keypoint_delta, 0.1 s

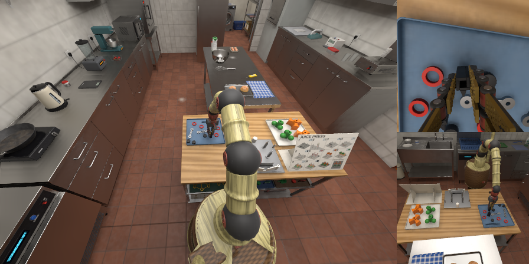R 111 915 715, 0 100 0, -97 0 -24, 21. Base. Camera 1792, 0 78 62, 100 0 0

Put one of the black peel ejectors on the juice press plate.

R500499500480500495520500505 B500500500
